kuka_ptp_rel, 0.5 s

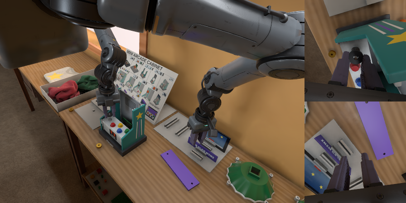R joints 76 48 -123 95 -48 -13 71, 403 -308 141, 0 0 -100, -90 44 0, 25. L joints 66 14 -122 110 -61 -34 68, 231 59 140, 0 0 -100, 90 -44 0, 25. Torso joints 711. Base. Camera -122 -534 728, 58 55 -60, 71 -70 6

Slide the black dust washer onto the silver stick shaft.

L: PTP_REL {A1 -0.40, A2 -0.01, A3 -0.26, A4 -0.77, A5 0.68, A6 -0.10, A7 -0.82}
L: GRIP(0.3)
